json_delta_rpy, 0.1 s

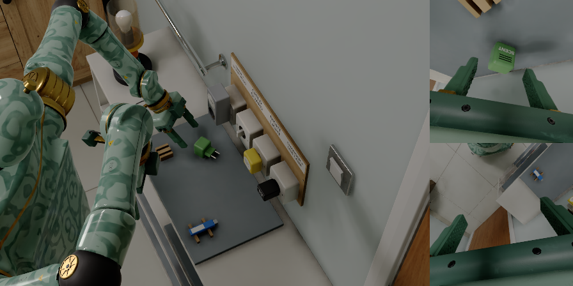R 281 48 1315, 0 0 -100, 0 100 0, 110. L 284 510 865, 57 -16 -81, 26 96 0, 68. Base. Camera 548 -656 2507, -9 57 -82, 99 13 -2

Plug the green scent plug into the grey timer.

{"left": {"position": {"x": 2.2, "y": 1.8, "z": -1.4}, "rotation": {"roll": 0.4, "pitch": 1.1, "yaw": -1.8}}}
